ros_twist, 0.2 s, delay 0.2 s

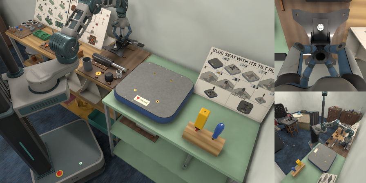R 669 276 136, 0 0 -100, 33 94 0, 40, tips 0 -29 157, 30 0 157, 0 30 157, -29 0 157. Base. Camera 91 -903 921, 36 59 -72, 86 -50 2

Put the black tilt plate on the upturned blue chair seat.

twist: {linear: {x: -0.024, y: -0.226, z: 0.032}, angular: {x: 0.00, y: 0.00, z: 0.00}}
gripper: {position: 0.025}
thumb: {thumb_x: 0.000, thumb_y: 0.000, thumb_z: 0.000}
index: {index_x: 0.000, index_y: 0.000, index_z: 0.000}
middle: {middle_x: 0.000, middle_y: 0.000, middle_z: 0.000}
ring: {ring_x: 0.000, ring_y: 0.000, ring_z: 0.000}
cmd_vel: {linear: {x: -0.001, y: 0.000}, angular: {z: 0.00}}
